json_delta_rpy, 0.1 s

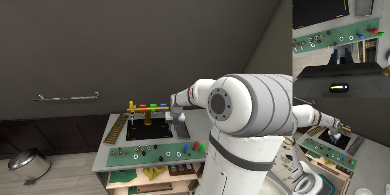R 477 47 286, 0 -1 -100, 8 -100 1, 22. Base. Camera 12 162 806, 84 11 -53, 13 -99 0

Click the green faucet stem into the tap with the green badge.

{"arm": {"position": {"x": 0.3, "y": 18.5, "z": -18.2}, "rotation": {"roll": -0.1, "pitch": 0.0, "yaw": 0.4}}}
